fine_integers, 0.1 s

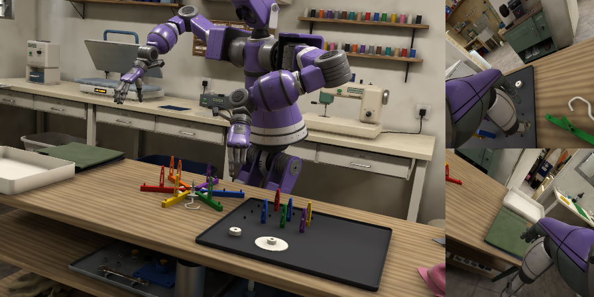R 371 -389 222, 0 0 -100, 95 30 0, 96, tips 15 -12 123, 21 106 124, 4 106 125, -13 107 122. L 433 356 127, 3 4 -100, -65 -76 -5, 22, tips 15 -21 124, 15 -72 125, 6 -43 73, -10 -40 66. Base. Camera 1321 1366 489, -63 -75 -22, -78 62 9
37079,-38933,22155,18624,25297,-14,9600,1497,-1204,12306,2108,10565,12424,398,10633,12532,-1252,10668,12163,43275,35622,12675,-29006,10663,-203,2163,1526,-2104,12395,1497,-7220,12520,649,-4316,7339,-1001,-4014,6564,0,0,0

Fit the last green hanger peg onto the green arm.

37061,-38923,22165,18610,25276,-48,9600,1492,-1200,12307,2112,10562,12425,393,10631,12533,-1256,10666,12164,41940,40831,12672,-28532,12255,-215,2154,1540,-2102,12397,1511,-7235,12517,647,-4323,7383,-998,-4004,6539,-1,-2,-1
